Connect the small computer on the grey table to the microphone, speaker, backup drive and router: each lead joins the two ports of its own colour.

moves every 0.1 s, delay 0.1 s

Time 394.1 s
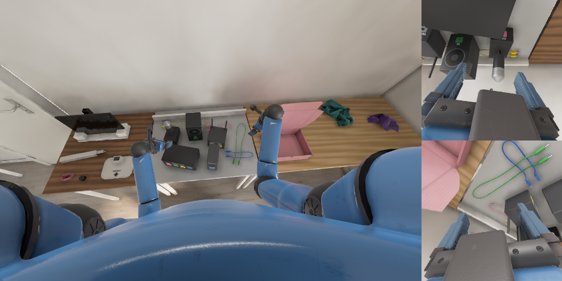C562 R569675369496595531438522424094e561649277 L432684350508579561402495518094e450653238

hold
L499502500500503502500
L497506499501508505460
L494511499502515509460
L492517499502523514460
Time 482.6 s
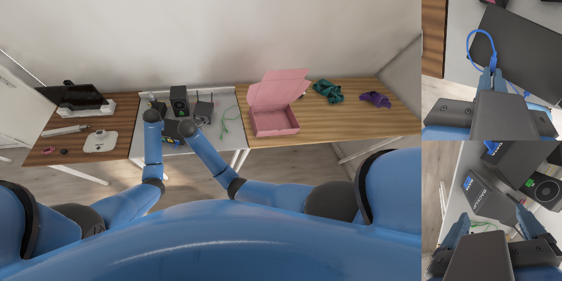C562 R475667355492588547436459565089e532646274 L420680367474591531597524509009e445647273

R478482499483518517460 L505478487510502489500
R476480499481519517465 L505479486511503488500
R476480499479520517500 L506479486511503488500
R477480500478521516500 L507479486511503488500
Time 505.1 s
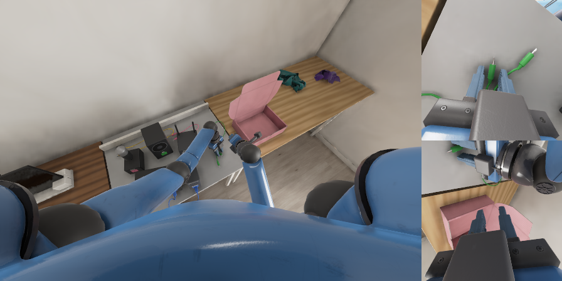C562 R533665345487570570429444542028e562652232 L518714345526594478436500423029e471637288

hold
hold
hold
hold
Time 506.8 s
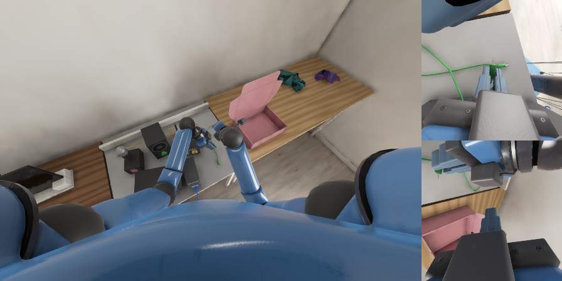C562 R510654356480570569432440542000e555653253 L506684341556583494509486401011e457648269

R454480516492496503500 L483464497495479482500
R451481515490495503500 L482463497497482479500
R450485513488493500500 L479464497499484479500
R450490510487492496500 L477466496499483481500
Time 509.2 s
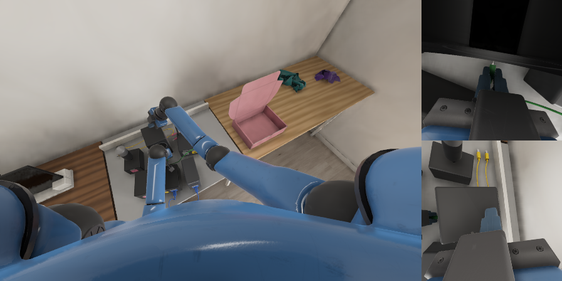C562 R420661361436577507453454576000e511624298 L434705331486596526587499549011e450653236

R500500499500500500500 L500499500500500500500
R500500499
hold
R499502500 L500500501501500501500
R498504500 L499501502503500502500
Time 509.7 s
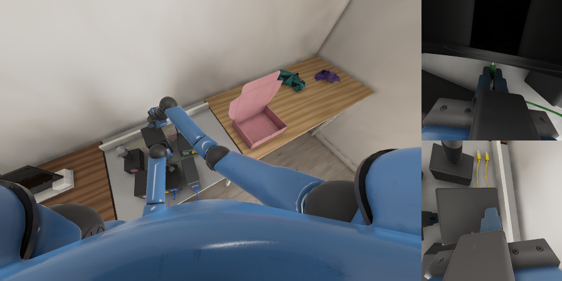C562 R419661361436577507453454576000e511624299 L434705331486596526587500549011e450653236

R497507499 L499501502503500502500
R496510499499500500500 L498501502503500501500
R495512500 L498501502
R496511500 L499500502
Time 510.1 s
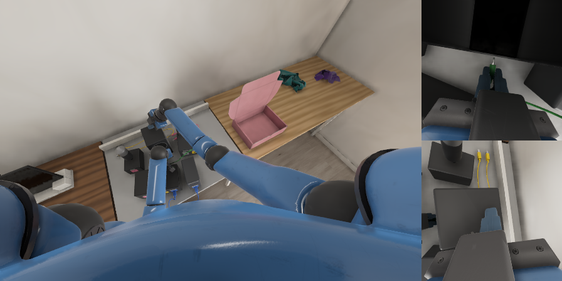C562 R418665361436577506453455576000e510623299 L434706332484594530587500549011e450653235

R498509500 L498499503
R499509500 L497500504
L497501504
L498501504
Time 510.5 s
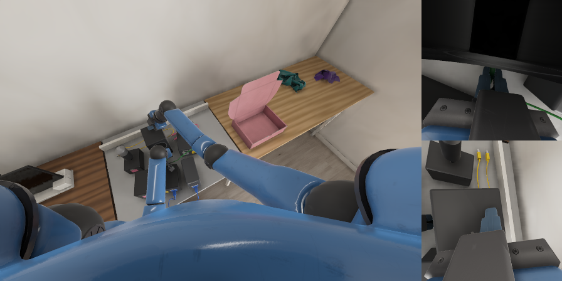C561 R416666362435576507454454576000e509622300 L432706333483594530587500549011e449653237

hold
hold
hold
L498500504
L496500506
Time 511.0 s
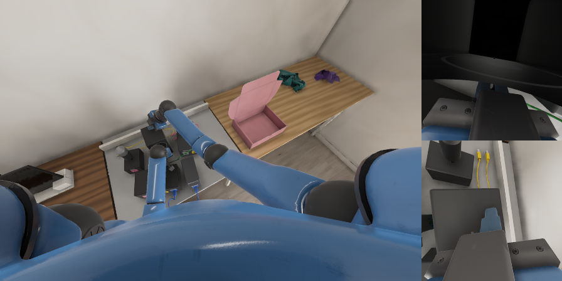C561 R417666362436576507454454576000e509622300 L432706334484594530587500549011e449653237

R500510499 L494500509
L493500512
R500510498 L493500512
L494500510
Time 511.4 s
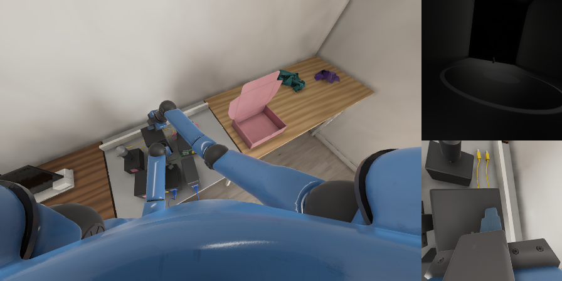C561 R417666362435576507454454576000e509622300 L431706336484594529587500549011e449654240

R500510497
hold
R500510498 L496499506
L498499504
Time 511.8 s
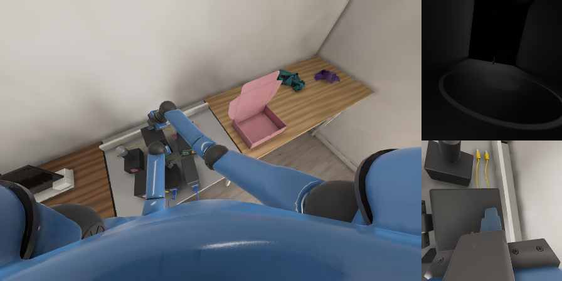C561 R416666362435576508454453575000e509623300 L431706337485595528587500549011e449654242

R500510499 L498499503
R499510500
hold
hold
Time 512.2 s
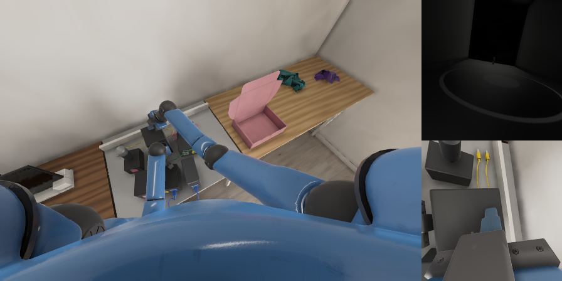C561 R417666362435576507454454576000e509622300 L431706336484594529587500549011e449654240

L499499501
L500499500501500500513
hold
hold
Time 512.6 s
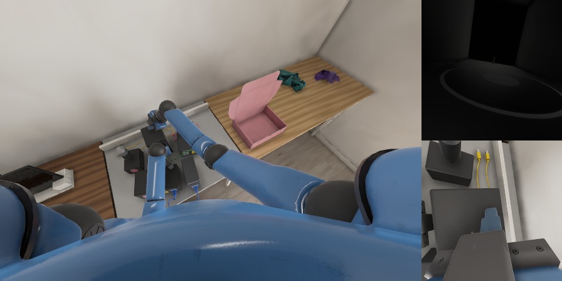C561 R417666361436576507454454576000e509622300 L431706336484594530587499549011e449654239

hold
L500500500
L500501500
R499509500
